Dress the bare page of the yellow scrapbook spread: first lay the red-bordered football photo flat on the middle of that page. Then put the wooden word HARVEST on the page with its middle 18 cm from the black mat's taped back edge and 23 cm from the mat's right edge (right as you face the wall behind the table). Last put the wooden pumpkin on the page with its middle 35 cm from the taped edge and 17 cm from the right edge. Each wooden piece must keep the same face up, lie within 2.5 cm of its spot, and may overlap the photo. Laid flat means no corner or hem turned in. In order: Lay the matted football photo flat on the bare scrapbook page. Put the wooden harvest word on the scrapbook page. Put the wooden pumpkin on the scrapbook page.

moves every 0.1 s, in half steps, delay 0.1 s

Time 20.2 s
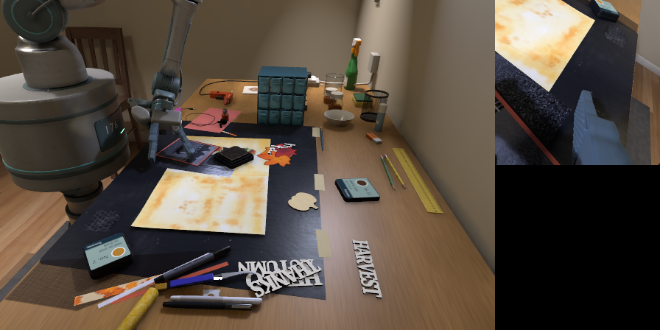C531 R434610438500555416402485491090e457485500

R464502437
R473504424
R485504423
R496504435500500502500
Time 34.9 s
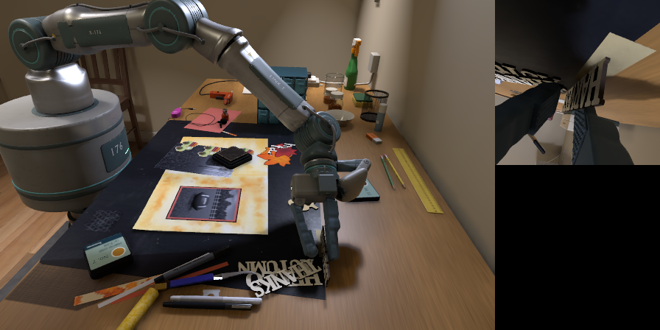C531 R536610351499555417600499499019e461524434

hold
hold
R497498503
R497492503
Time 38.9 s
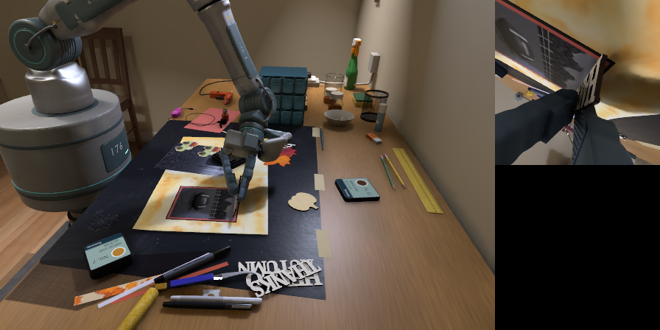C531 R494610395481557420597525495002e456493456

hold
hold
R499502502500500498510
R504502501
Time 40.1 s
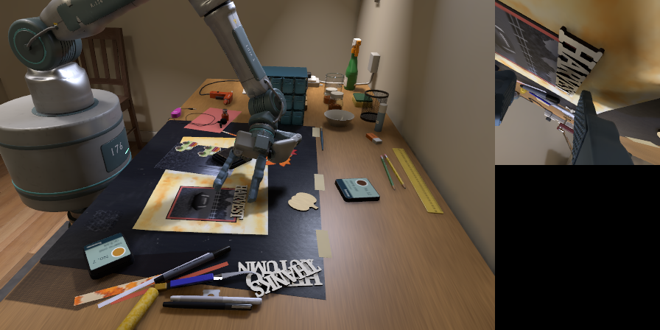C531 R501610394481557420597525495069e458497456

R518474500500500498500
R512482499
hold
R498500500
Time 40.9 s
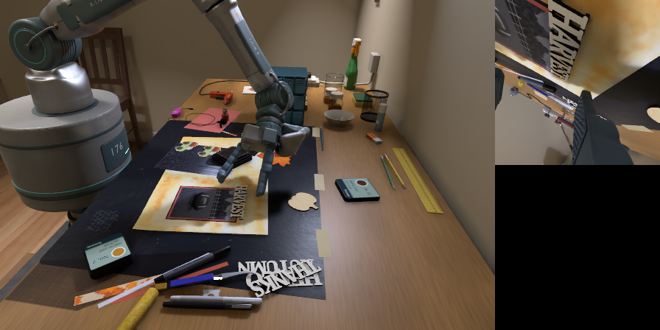C531 R504606394482557420597524495075e458496456

R502496500504484517500
R504496501507474529503
R508496500510466539500
R508496500512458547500
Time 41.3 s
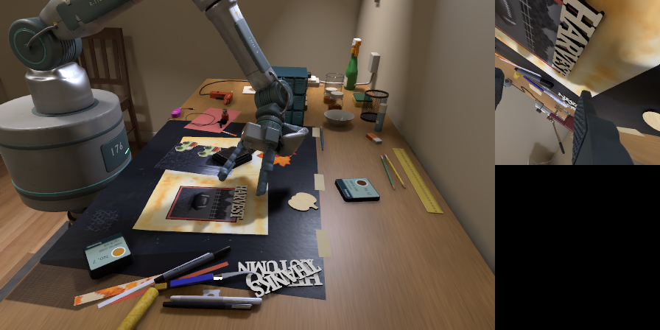C531 R505605394484557420592539509075e457495456

R510496500511452553500
R512496499510448557500
R514496499511444563500
R516498498511440567503
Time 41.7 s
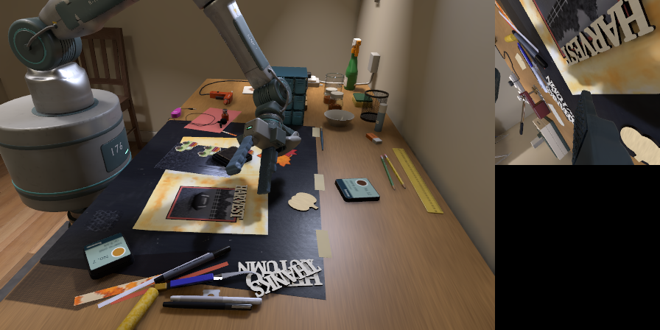C531 R508604394489558419567564537078e457493456

R518498498509438570500
R520500499508434572500
R522498499506432573500
R520498499504432575500
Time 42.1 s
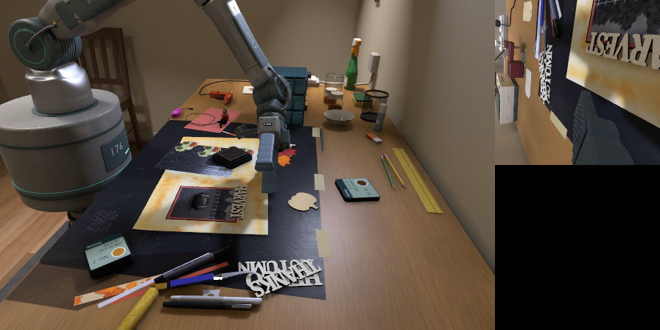C531 R512604393496559419498581559081e456492456

R520500499504434573500
R520502499502434574500
R518502500499434570500
R516502500498434568500
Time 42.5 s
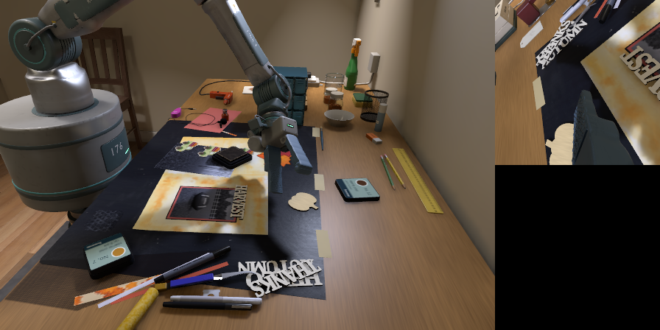C531 R517604393503560420433561543081e456492455

R514502499497438565500
R514504499495442561500
R512506499495448555500
R510504500494452549500
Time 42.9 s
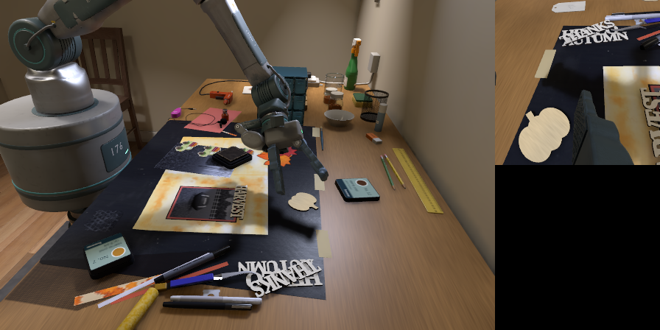C531 R520604393510561421403523505081e455492455

R506504500494460543500
R504504501496466534500
R502506501497478521500
R500504500499488511500
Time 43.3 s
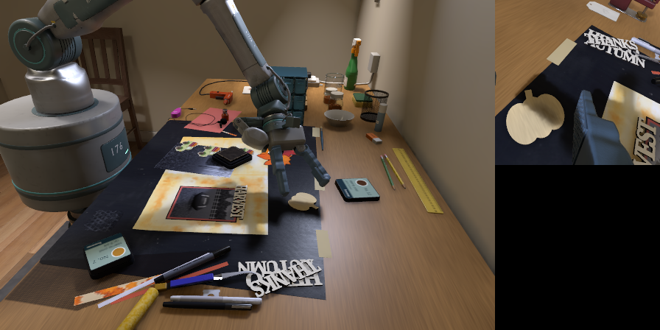C531 R522605393514561422402496480081e455491454

hold
hold
hold
R500512500500502500500
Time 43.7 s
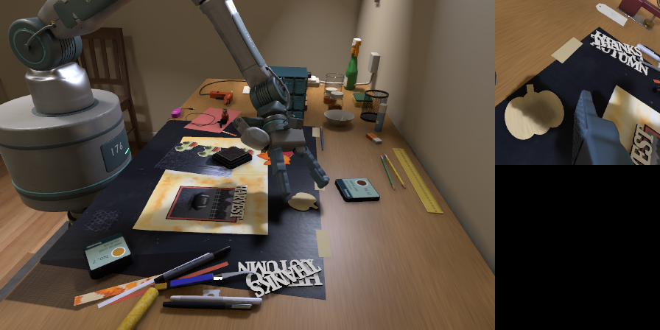C531 R522606393515562423404491475081e455492454

R501524498500504500500
R501532498
R502528500
R509518504
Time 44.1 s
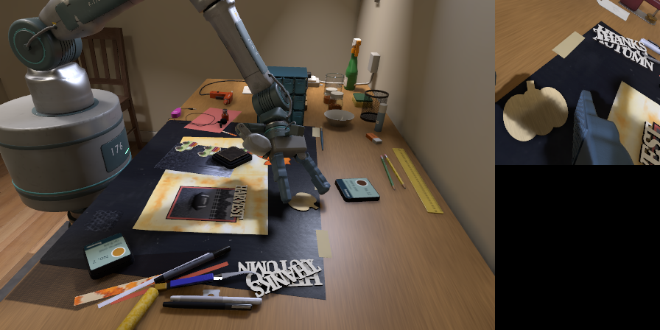C531 R523611392513562422403491476081e457496454

R518508508
R523500509
R518502508
R512504505
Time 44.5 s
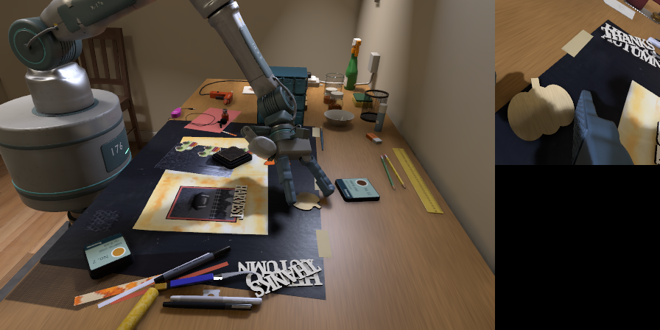C531 R527612394513562422403491477081e459499455

R503506503
hold
R500506500
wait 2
R498508500500500500495
R498508500500500502483
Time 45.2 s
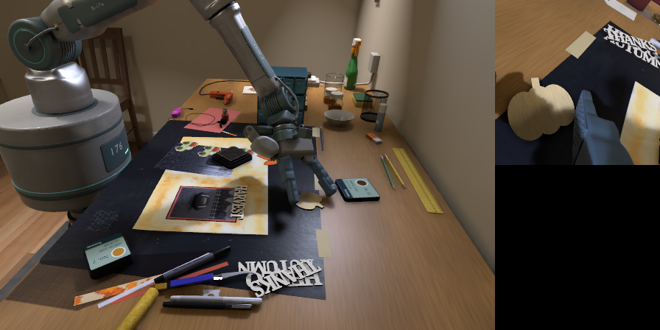C531 R527612394513561422403491477081e459500455

hold
hold
hold
R491508498
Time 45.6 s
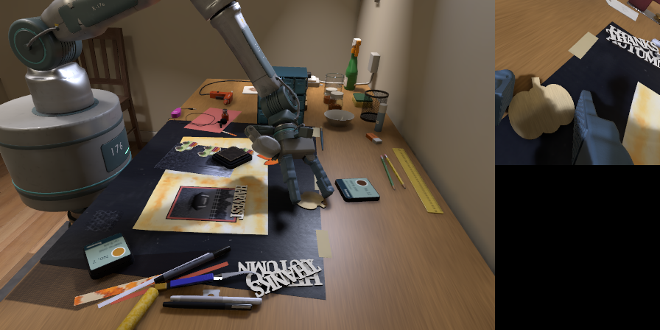C531 R528612394514562422403492476066e459500455

R491502498499500504497
R491496498
R493488498
R496482499
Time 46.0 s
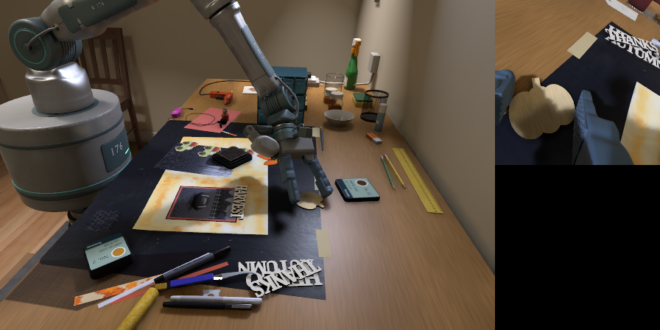C531 R528611394514562422403491476064e459498455

R496472499
R498468500
R498478500
hold
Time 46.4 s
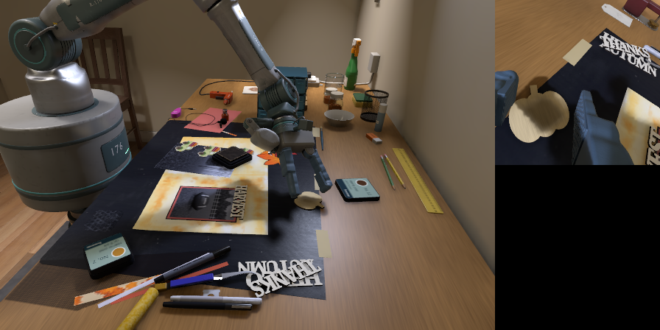C531 R528605394513561422403490476063e457495455

hold
R496508501500500500517
R494514501498500500500
R496522501
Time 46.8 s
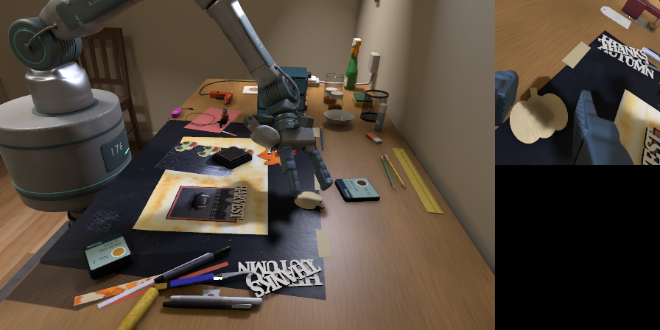C531 R527606394513562422403490476063e457496455

R498524500
R498522500
R498518500500500500496
R500514502
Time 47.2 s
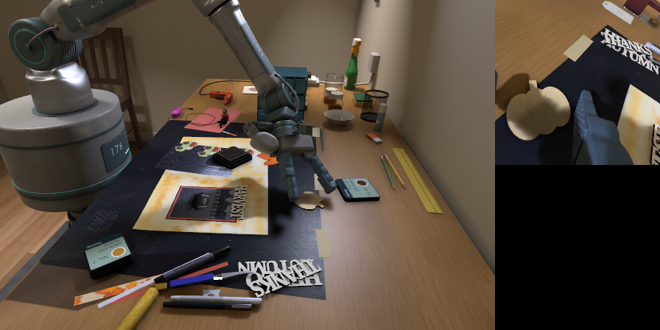C531 R527610394512561422403489476080e459499455

R500510502500500500492
R500508502
hold
R498510499
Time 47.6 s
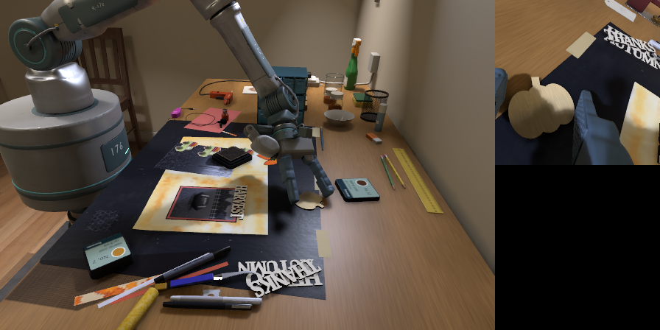C531 R528612394513561422403490476072e459500455

hold
R496508499501500504497
hold
R493508498499502504495
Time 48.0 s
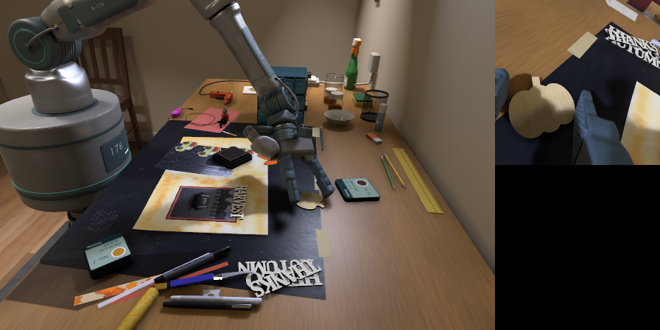C531 R528612394514561422403491476070e459500455

hold
hold
hold
hold
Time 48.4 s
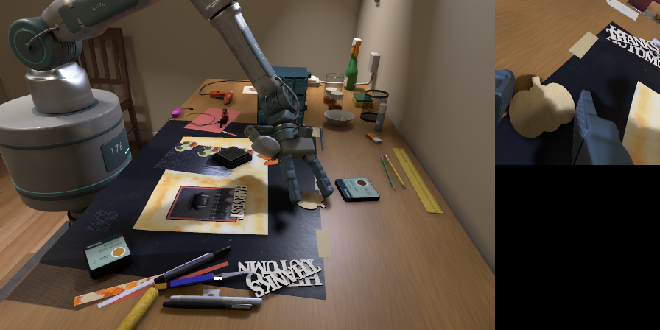C531 R528612394514561422403492476066e459500455

hold
hold
R493504498
R491502498
R493498498
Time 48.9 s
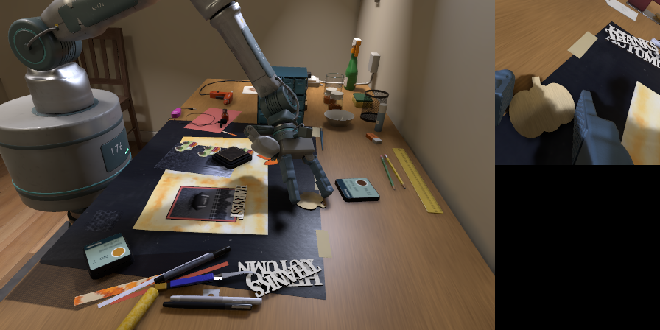C531 R528612394513561422403491476066e459500455

R495494497
R496488499
R496480501
R498472500
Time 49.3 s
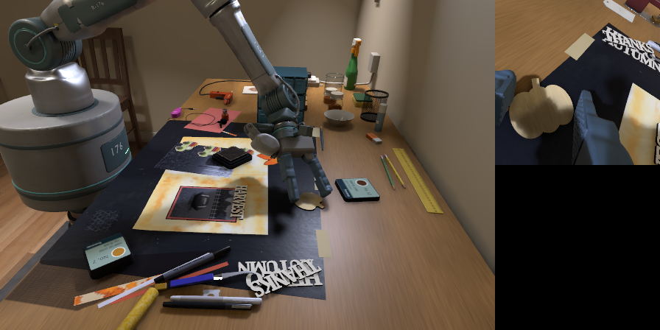C531 R527609394512561422403490477065e459498455

R498470500
R498480500
hold
hold
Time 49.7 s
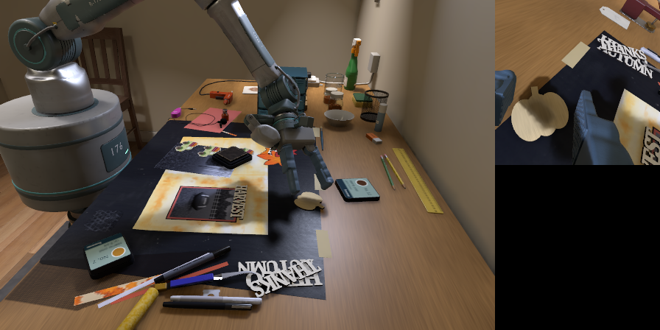C531 R527605394512561422403489477065e457495456

R494508501500512500515
R492514502500522498500
R493522504500524498500
R495524503500520500512
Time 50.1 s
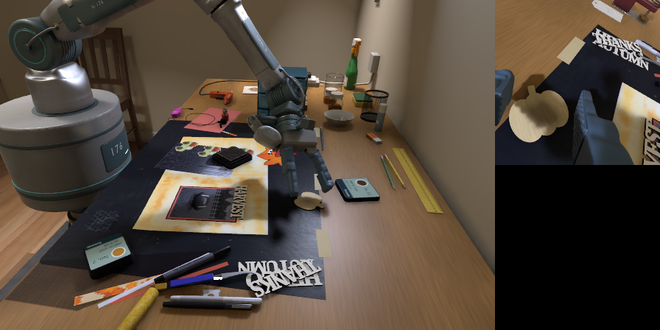C531 R527607394503561421401490488080e460500456

R494522501500512500500
R498520500500504500495
R500514500
R500510502500500500490
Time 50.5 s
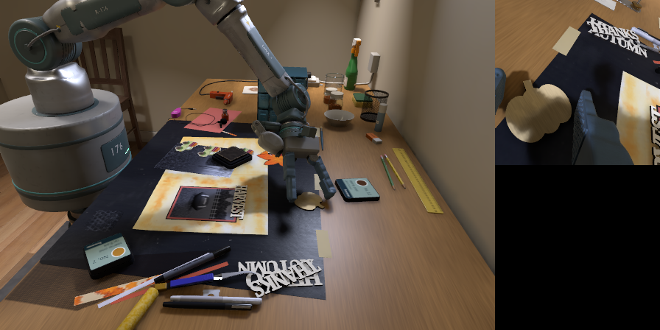C531 R526611394499561421401490494074e461504456

R500506502
R496508499500498502500
R493504487500488506500
R487498474499476513500
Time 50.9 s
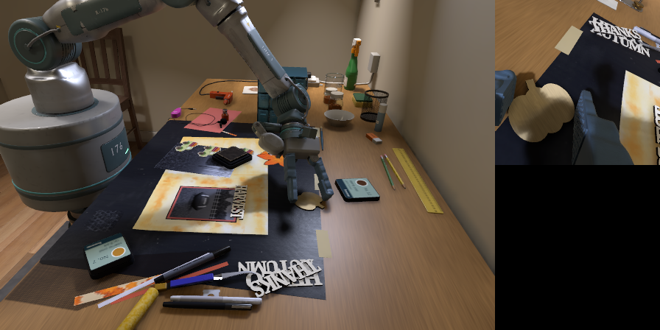C531 R527611394501561421401490491065e461504456

R478496462498470517500
R470496454496468517500
R468496446496468516500
R469498440495470514500
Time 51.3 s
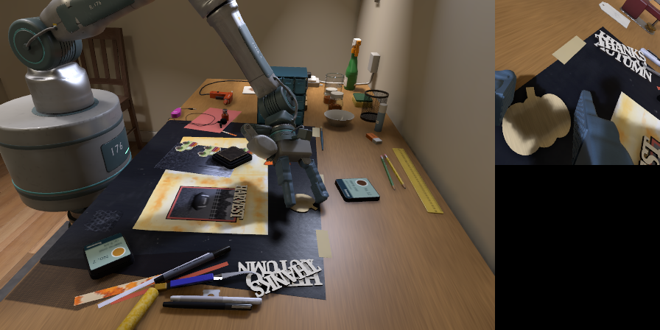C531 R523609386513560421407480469064e457496450

R472500435496470509500
R478504435497472505500
R484504452497482503500
hold
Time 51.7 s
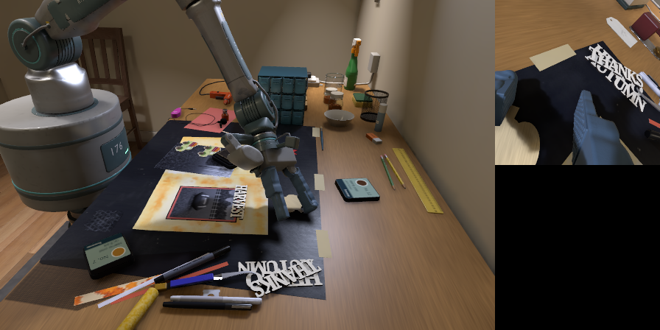C531 R518609375527560425416477451064e452492441

R499502502500500500500
R499502504
R499500502
hold
